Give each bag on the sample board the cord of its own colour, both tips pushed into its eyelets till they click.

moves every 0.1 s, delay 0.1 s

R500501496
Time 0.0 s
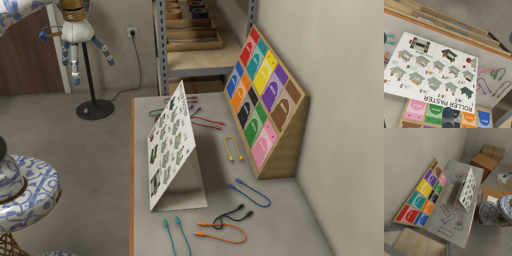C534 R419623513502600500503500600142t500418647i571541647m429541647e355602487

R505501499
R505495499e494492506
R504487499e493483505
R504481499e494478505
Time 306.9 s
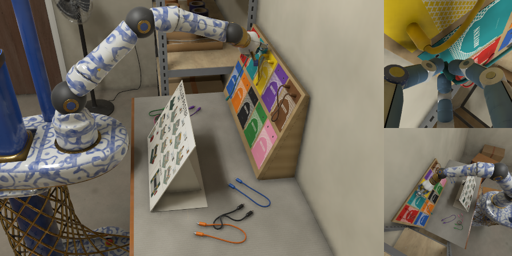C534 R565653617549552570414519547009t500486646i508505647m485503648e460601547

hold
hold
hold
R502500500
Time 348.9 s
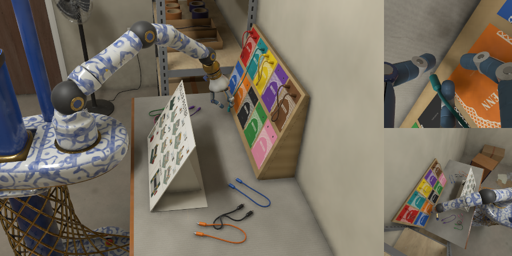C534 R538720622537593505592463512034t500475647i522513647m478513647e457623577

hold
hold
R500499500
R502497499t500494500i505503500m495503500
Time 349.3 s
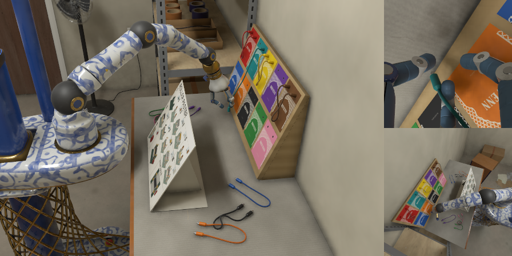C534 R538720622537593505592463512034t500475647i522513647m478513647e457623577

R504494498t500489500i510505500m490505500
R506490497i509505500
R508487496
R509486495
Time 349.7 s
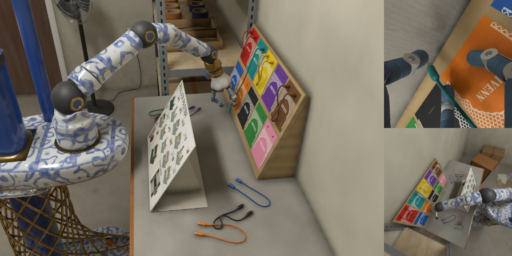C534 R540717621537593505592463512053t500465647i530517647m470517647e457622576

R510485495
R511484495
R511484495
R510485495
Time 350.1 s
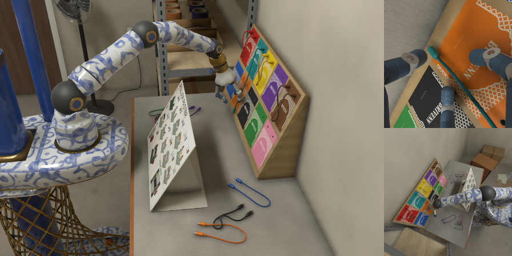C534 R544710619537593505592463512056t500464647i531518647m469518647e459621574

R508487495
R505492497
hold
hold
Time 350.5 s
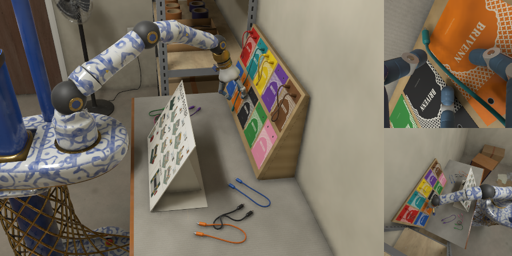C534 R547706617537593505592463512056t500464647i531518647m469518647e460621572

hold
hold
hold
hold
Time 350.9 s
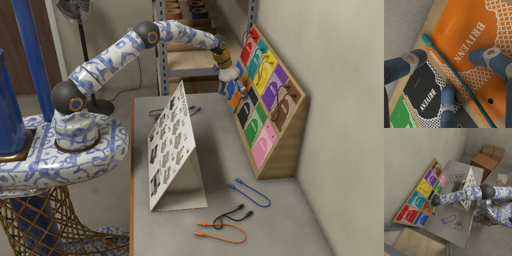C534 R547706617537593505592463512056t500464647i531518647m469518647e460621572

hold
hold
hold
hold
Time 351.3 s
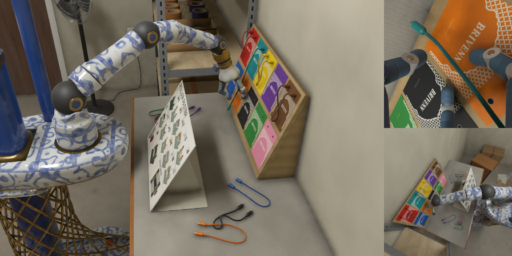C534 R547706617537593505592463512056t500464647i531518647m469518647e460621572

hold
hold
hold
hold
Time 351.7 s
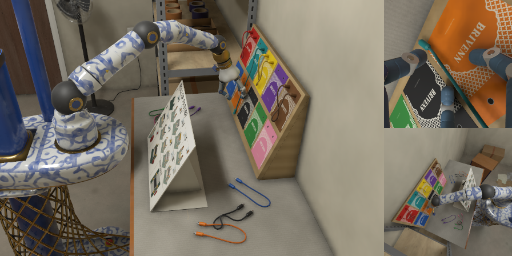C534 R547706617537593505592463512056t500464647i531518647m469518647e460621572

hold
hold
hold
hold
